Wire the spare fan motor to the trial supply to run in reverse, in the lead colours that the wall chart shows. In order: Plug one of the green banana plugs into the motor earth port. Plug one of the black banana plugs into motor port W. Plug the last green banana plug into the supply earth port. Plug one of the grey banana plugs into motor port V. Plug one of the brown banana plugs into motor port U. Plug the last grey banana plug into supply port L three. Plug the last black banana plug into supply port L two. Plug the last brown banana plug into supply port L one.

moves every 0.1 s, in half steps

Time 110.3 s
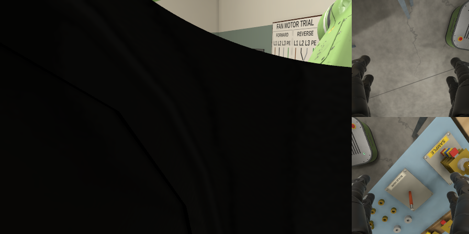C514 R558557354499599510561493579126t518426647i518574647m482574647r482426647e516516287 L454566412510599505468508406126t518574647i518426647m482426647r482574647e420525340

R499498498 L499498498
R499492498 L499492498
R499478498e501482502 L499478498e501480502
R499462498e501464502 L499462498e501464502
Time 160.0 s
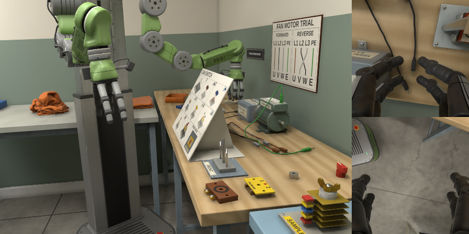C514 R455545454509600497542493410126t518426647i518574647m482574647r482426647e415504522 L578573643497600494481505598022t518519647i518481647m482481647r482519647e507521626

L493530508520516490500
hold
hold
L498498501500502500500
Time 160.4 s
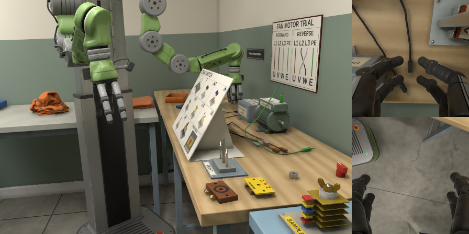C514 R454545454509600497542493410126t518426647i518574647m482574647r482426647e415504522 L577576644500600501486499599022t518519647i518481647m482481647r482519647e503524624

hold
hold
L496518498499498498500
L493538498499496498500
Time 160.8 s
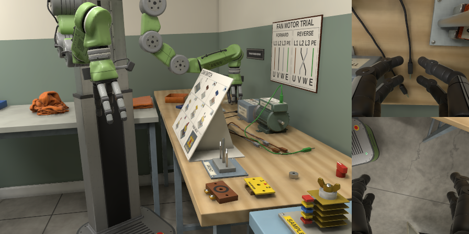C514 R455545454509600497542493410126t518426647i518574647m482574647r482426647e415504522 L577579643500600500486500599022t518519647i518481647m482481647r482519647e503525624

L494552499
L496554501500496500500
L496544501
L497528500
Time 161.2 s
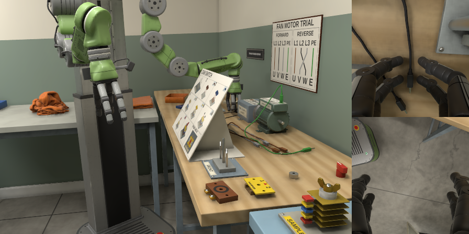C514 R455545454509600497542493410126t518426647i518574647m482574647r482426647e415504522 L576589643500600500484500599022t518519647i518481647m482481647r482519647e502527624

L497512500
hold
hold
Lt500495500i500505500m500505500r500495500
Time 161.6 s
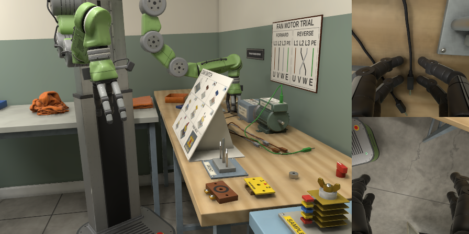C514 R454545454509600497542493410126t518426647i518574647m482574647r482426647e415504522 L577590643500600500484500599022t518519647i518481647m482481647r482519647e502528624

hold
Lt500495500i500505500m500505500r500495500
Lt500495500i500505500m500505500r500495500
Lt500495500i500505500m500505500r500495500
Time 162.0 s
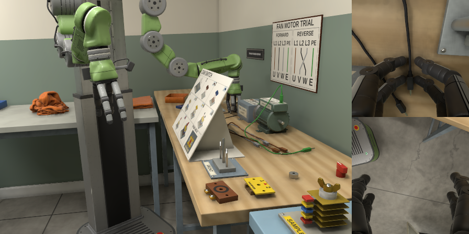C514 R454545454509600497542493410126t518426647i518574647m482574647r482426647e415504522 L577590643500600500484500599010t518512647i518487647m482487647r482514647e502528624

Lt500495500i500505500m500505500r500495500
Lt500495500i500505500m500501500r500499500
Lt500495500i500505500r500500499
L498502501t500495500i500505500r500500499
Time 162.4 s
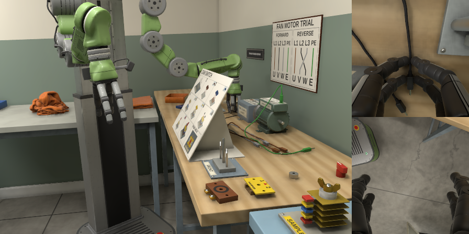C514 R454545454509600497542493410126t518426647i518574647m482574647r482426647e415504522 L577590643500600500484500599000t518507647i518491647m482487647r482514647e502528624

Lt500494499i500506499
Lt500493499i500507499
Lt500497498i500504498m500503499r500498499
Lt500482490i500525486m500524488r500477489
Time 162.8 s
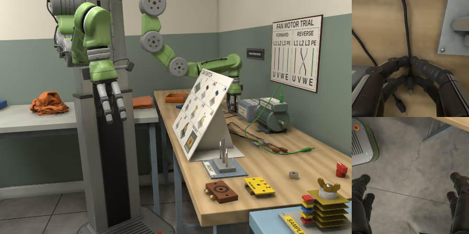C514 R454545454509599497542493410126t518426647i518574647m482574647r482426647e415504522 L577590643500600500484500599000t518506648i518491648m482488647r482513647e502528624

Lt500468478i500543467m500542470r500458472
Lt500460468i500553451m500551455r500449457
Li500550453m500550456
L498496501i500549454
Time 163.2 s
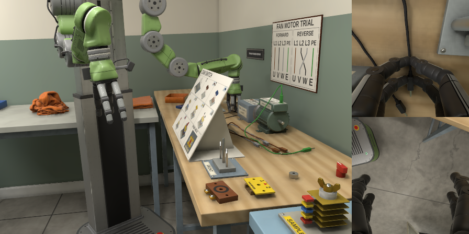C514 R454545454509600497542493410126t518426647i518574647m482574647r482426647e415504522 L576590643500600500484500599000t519504646i518494646m482490646r482511646e502528624

L498488501m500549457r500451458
L498476501
L498466501
L497472500
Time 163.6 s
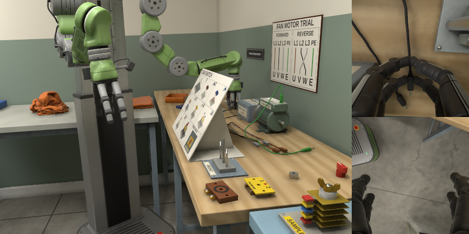C514 R455545454509600497542493410126t518426647i518574647m482574647r482426647e415504522 L577585643500600500484500599000t519504647i518494646m482490646r482511646e502527624

L497484500
hold
hold
hold
L504476505494496502500
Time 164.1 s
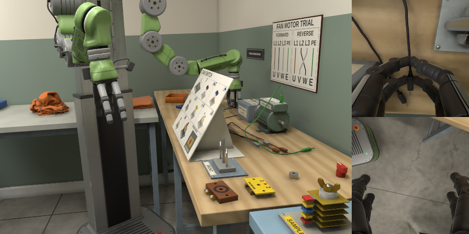C514 R455545454509600497542493410126t518426647i518574647m482574647r482426647e415504522 L576584643500600500484500599000t519504647i518494646m482490646r482511646e502526624

L508448504486488505500
L515416497477478509500
L518398487469472515500
L519394471464468519500
